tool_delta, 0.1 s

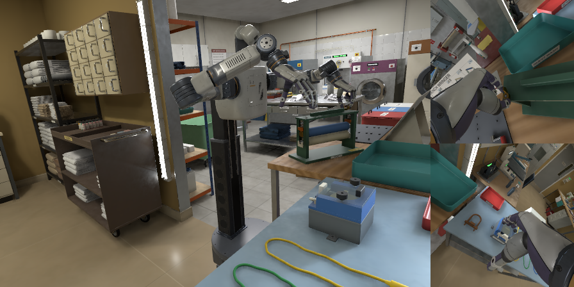R 271 119 887, 0 100 0, 74 0 -67, 96, tips 15 -12 123, 21 106 124, 4 106 125, -13 107 122, -28 104 102. L 664 212 1349, 0 100 1, -71 0 70, 9, tips 17 -31 124, 15 -65 125, 7 -43 74, -10 -40 66, -21 -39 59. Base. Camera 444, -2 26 97, 100 8 0

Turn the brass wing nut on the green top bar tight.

R500501501t500500500 L500500500500500544503t497503500i500500500m500500501r500500500l500500499 B500500500
